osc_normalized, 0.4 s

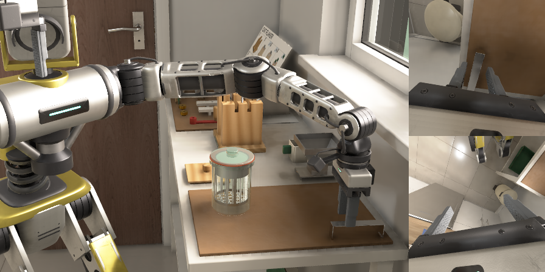R 280 -195 1188, 0 0 -100, 0 100 0, 110. L 574 378 824, 0 1 -100, -74 67 0, 42. Base. Camera 1063 -560 1409, -65 67 -37, 72 70 0

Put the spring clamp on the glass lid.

[0.000, 0.000, 0.000, 0.000, 0.000, 0.000, -1.00, 0.000, -0.002, -0.096, 0.000, 0.000, 0.000, 0.24, 0.000, 0.000, 0.000]
